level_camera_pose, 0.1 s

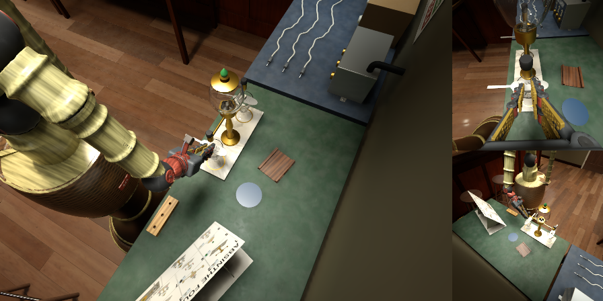R -119 826 421, 35 70 63, 87 1 -49, 15. Base. Camera 1862, -6 89 45, 100 6 0
R470706355535570563587501451015 B500500500

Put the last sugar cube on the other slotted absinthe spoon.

R472708357535569563587500451000
